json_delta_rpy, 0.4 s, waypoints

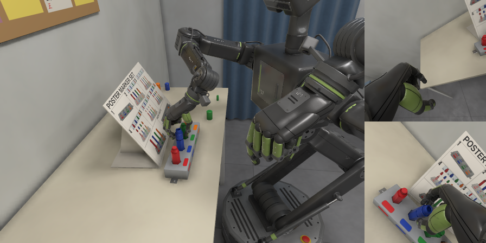R 451 35 108, 0 0 -100, 99 -16 0, 32, tips 15 24 124, 24 70 125, 6 70 125, -10 40 62, -21 39 56. L 340 430 301, 0 0 -100, -100 9 0, 27, tips 15 -17 125, 15 -75 125, 6 -44 74, -10 -41 66, -21 -39 59. Base. Camera 544 728 599, -13 -84 -53, -98 20 -8

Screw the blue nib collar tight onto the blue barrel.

{"right": {"position": {"x": 0.2, "y": -1.2, "z": 0.1}, "rotation": {"roll": 0.2, "pitch": 0.2, "yaw": 47.2}, "thumb": {"thumb_x": -0.7, "thumb_y": -0.6, "thumb_z": 0.1}, "index": {"index_x": 0.0, "index_y": 0.1, "index_z": 0.0}, "middle": {"middle_x": 0.0, "middle_y": 0.1, "middle_z": 0.0}, "ring": {"ring_x": 0.0, "ring_y": 0.1, "ring_z": 2.9}, "little": {"little_x": 0.0, "little_y": 0.0, "little_z": 2.9}}, "left": {"rotation": {"roll": 0.1, "pitch": 0.0, "yaw": 0.0}, "thumb": {"thumb_x": 0.1, "thumb_y": -0.1, "thumb_z": 0.0}, "index": {"index_x": 0.0, "index_y": -0.6, "index_z": -0.1}, "middle": {"middle_x": 0.0, "middle_y": -0.1, "middle_z": 0.2}, "ring": {"ring_x": -0.2, "ring_y": 0.0, "ring_z": -0.3}, "little": {"little_x": 0.3, "little_y": 0.1, "little_z": 0.0}}, "base": {"forward": 0.1, "left": 0.0, "turn_left": 0.0}}
